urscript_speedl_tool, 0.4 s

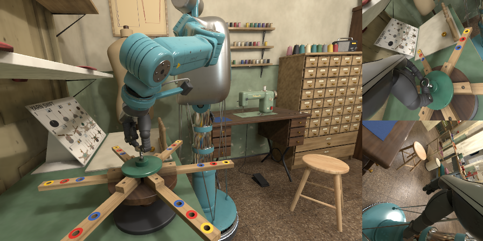R 174 329 1288, -9 96 -27, 98 4 -18, 96, tips 15 -12 123, 21 106 124, 4 106 125. L -111 164 383, 1 100 -2, 66 -2 -75, 10, tips 17 -29 107, 18 -64 108, 6 -45 63. Base. Camera 329, -1 24 97, 100 5 0

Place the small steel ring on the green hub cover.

speedl(in_tool([0.000, 0.000, 0.000, 0.00, 0.00, 0.00]), a=5) # right
rq_move(0) # right
set_thumb([0.000, 0.000, 0.000]) # right
set_index([0.000, 0.000, 0.000]) # right
set_middle([0.000, 0.000, 0.000]) # right
speedl(in_tool([-0.001, -0.002, 0.018, 0.00, 0.00, 0.00]), a=5) # left
rq_move(255) # left
set_thumb([0.000, 0.000, 0.000]) # left
set_index([0.000, 0.000, 0.000]) # left
set_middle([0.000, 0.000, 0.000]) # left
set_base([0.000, 0.000, 0.000])
